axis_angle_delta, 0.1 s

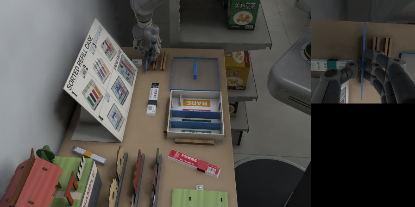R 754 43 51, 11 -14 -98, -81 -58 0, 0, tips 0 -12 175, 30 10 177, 0 10 177, -30 9 178. Base. Camera -67 861 894, 49 -50 -71, -75 -66 -4

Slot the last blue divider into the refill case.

position: -0.6 0.2 2.7; rotation: 0.21 -0.53 0.82 2.2; thumb: 0.0 1.1 -0.5; index: 0.0 -0.6 -0.3; middle: 0.0 -0.7 -0.3; ring: 0.0 -0.8 -0.3
base: 0.0 0.0 0.0
